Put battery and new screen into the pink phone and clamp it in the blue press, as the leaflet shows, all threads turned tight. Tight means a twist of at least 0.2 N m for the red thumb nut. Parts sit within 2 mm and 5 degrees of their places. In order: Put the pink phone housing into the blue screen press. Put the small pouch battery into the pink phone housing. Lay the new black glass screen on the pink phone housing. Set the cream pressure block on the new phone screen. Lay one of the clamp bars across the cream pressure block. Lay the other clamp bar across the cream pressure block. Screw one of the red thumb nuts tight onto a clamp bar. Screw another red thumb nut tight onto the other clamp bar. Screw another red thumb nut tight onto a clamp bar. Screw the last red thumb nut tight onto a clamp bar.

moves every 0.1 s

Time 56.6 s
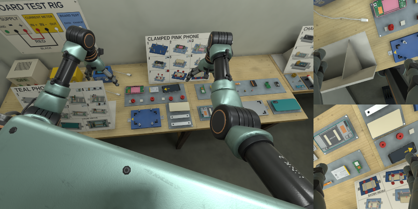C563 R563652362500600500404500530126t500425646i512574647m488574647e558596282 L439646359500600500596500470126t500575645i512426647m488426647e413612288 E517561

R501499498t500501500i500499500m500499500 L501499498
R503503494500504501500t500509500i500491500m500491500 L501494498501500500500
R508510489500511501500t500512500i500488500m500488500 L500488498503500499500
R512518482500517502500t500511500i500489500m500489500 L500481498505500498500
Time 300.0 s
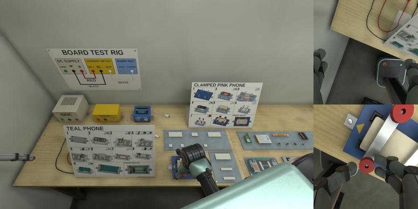C551 R540697302500600500578500563029t500476645i512522646m488523647e566631228 L375634290494598516594500534126t500575645i512426647m488426647e386605207 E480549

R502500499500442500500
R502500499500448500500t500505500i500496500m500494500
R501500500500467500500
Rt500505500i500496500m500494500
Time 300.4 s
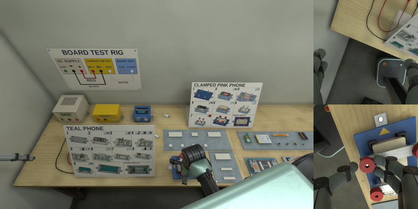C551 R540697302500600500519500598023t500479645i512520646m488519647e567631227 L375634290494598516594500534126t500575645i512426647m488426647e386605207 E480549

Rt500505500i500496500m500494499
R501499499t500500499i500496500m500499499
Rt500501499i500499500m500498499
Rt500511496i500493498m500491497
Rt500519492i500487495m500484494
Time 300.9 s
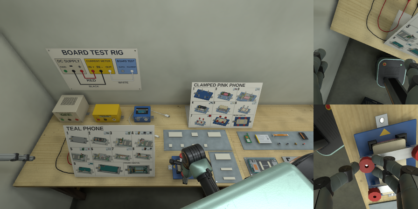C551 R540697302500600500518500598018t500482645i512518647m488517647e567631227 L375634290494598516594500534126t500575645i512426647m488426647e386605207 E480549

Rt500518493m500485495
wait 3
Ri500487495
hold
R500498499
hold
hold
R500499500500511500500t500519492i500485494m500483493
R500498500500523500500t500516493i500487495m500486494
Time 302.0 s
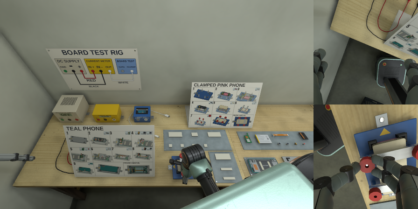C551 R540697302500600500523500597017t500483645i512517646m488516647e566631227 L374634290494598516594500534126t500575645i512426647m488426647e386605207 E480549

R500498500500529500500
R500499500500528501500t500518492i500486495m500484494
R501499499500518500500t500521491i500485494m500481492
Rt500523489i500485493m500478491
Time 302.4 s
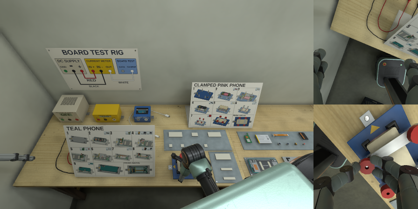C551 R540697302500600500555500584016t500483645i512515646m488517647e566631227 L375634290494598516594500534126t500575645i512426647m488426647e386605207 E480549

R502499498500502500500i500486494
hold
hold
R502499498500514500500
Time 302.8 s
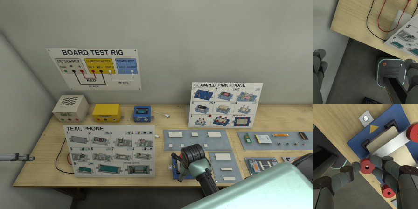C551 R540697302500600500556500583016t500483645i512515646m488517647e566631227 L375634290494598516594500534126t500575645i512426647m488426647e386605207 E480549

R502499499500525500500
R502499499500520500500
R502499498500509500500
hold
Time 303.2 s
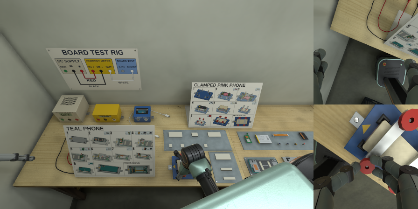C551 R540697302500600500574500567016t500483645i512515646m488518647e566631227 L375634290494598516594500534126t500575645i512426647m488426647e386605207 E480549

hold
R502499499500514500500
R502499499500526500500
R502499498500522500500
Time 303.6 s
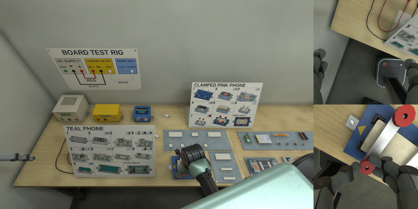C551 R539697303500600501584500554015t500483645i512513645m488519647e566631227 L375634290494598516594500534126t500575645i512426647m488426647e386605207 E480549

R503499496499509500500i500490495m500475489
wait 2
Rt500517493i500493497m500481493
Rt500506498i500498499m500493498
Rt500499500i500501500m500501500
Rt500498500i500502500m500502500
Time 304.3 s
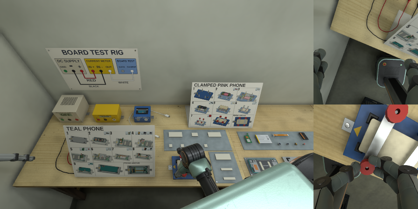C551 R539697303500600501588500547017t500482645i512513645m488520648e566631227 L375634290494598516594500534126t500575645i512426647m488426647e386605206 E480549

Rt500497500i500503500m500503500
R502499497t500496500i500504500m500503500
Rt500495500i500508500m500503499
Ri500509500
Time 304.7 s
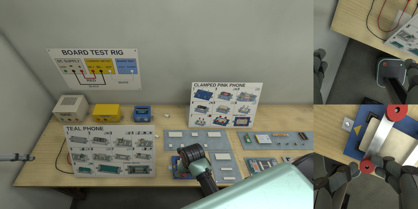C551 R539697303500600500589500546026t500478645i512518646m488523647e566631228 L375634290494598516594500534126t500575645i512426647m488426647e386605207 E480549

R502500498i500509501m500500499
Ri500504501
Ri500500501
hold
hold
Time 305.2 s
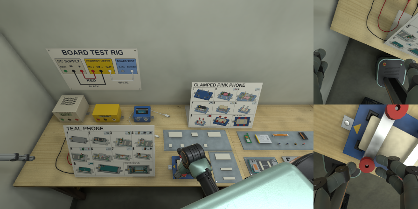C551 R540697302500600500588500547031t500476645i512524647m488524647e566631228 L375634290494598516594500534126t500575645i512426647m488426647e386605207 E480549

hold
R501489500t500491500i500508500m500509500
R501479502500497500500t500485500i500514500m500514500
R500475505500481500500
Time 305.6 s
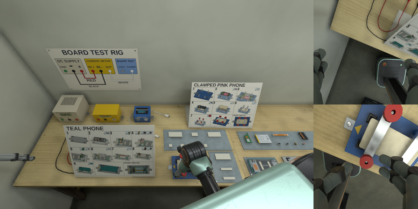C551 R540691303500600500586500550050t500466645i512533647m488533647e566631228 L375634290494598516594500534126t500575645i512426647m488426647e386605207 E480549

R500477509500464500500
R500480514500455500500
R499482518500452500500
R499485519500453500500
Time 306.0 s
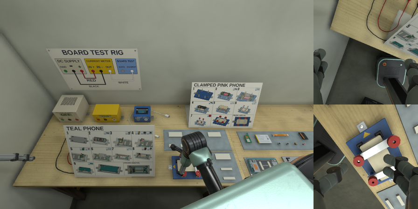C551 R539683309500600500539500592059t500461645i512537647m488537647e566633234 L374634290494598516594500534126t500575645i512426647m488426647e386605207 E480549

R499485520500455500500
R499482523500468500500
R499480525500483500500
R500485519500494500500
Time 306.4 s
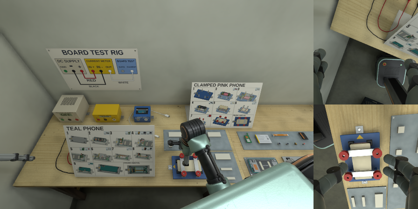C551 R538676319500600500501500600060t500461645i512538647m488537647e566635245 L375634290494598516594500534126t500575645i512426647m488426647e386605207 E480549

R500493509500498500500
R501498502
hold
R501499499
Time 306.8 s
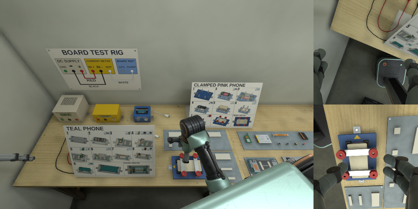C551 R538675320500600500500500600060t500461645i512538647m488537647e566635248 L375634290494598516594500534126t500575645i512426647m488426647e386605207 E480549

hold
hold
hold
hold
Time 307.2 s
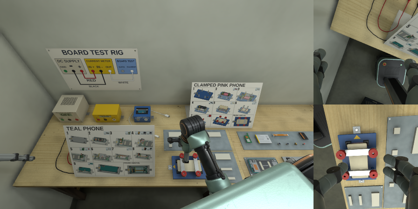C551 R538675320500600500500500600060t500461645i512538647m488537647e566635248 L375634290494598516594500534126t500575645i512426647m488426647e386605207 E480549

hold
hold
hold
hold
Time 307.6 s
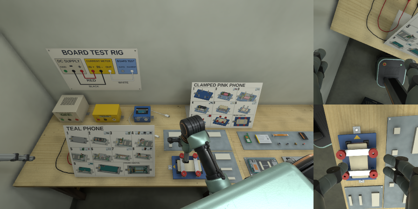C551 R538675320500600500500500600060t500461645i512538647m488537647e566635248 L375634290494598516594500534126t500575645i512426647m488426647e386605207 E480549

hold
hold
hold
hold
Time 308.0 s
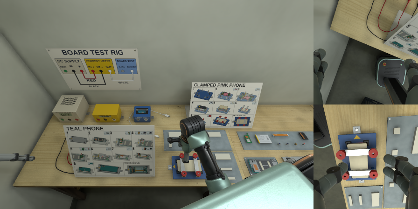C551 R538675320500600500500500600060t500461645i512538647m488537647e566635248 L375634290494598516594500534126t500575645i512426647m488426647e386605207 E480549

done
